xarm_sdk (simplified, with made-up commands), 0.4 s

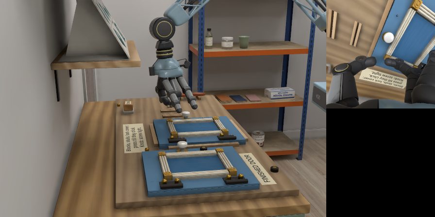R 713 -70 96, -9 5 -99, -45 89 9, 20, tips 0 -23 158, 30 125 156, 0 20 160, -30 125 157. Base. Camera 743 1292 507, 0 -95 -30, -100 1 -1
arm.set_servo_cartesian([713.5, -69.6, 96.1, 175.1, -3.1, -152.9])
arm.set_gripper_position(110)
arm.move_thumb(0.0, -22.9, 158.2)
arm.move_index(30.3, 125.1, 156.5)
arm.move_middle(0.0, 20.0, 160.4)
arm.move_ring(-30.3, 124.5, 157.0)
base.move(0.0, 0.0, 0.0)

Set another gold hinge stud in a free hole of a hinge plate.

arm.set_servo_cartesian([759.3, -172.3, 88.8, 176.8, -1.2, -183.1])
arm.set_gripper_position(109)
arm.move_thumb(0.0, -23.2, 158.4)
arm.move_index(30.3, 125.9, 156.0)
arm.move_middle(0.0, 20.0, 160.3)
arm.move_ring(-30.3, 123.8, 157.6)
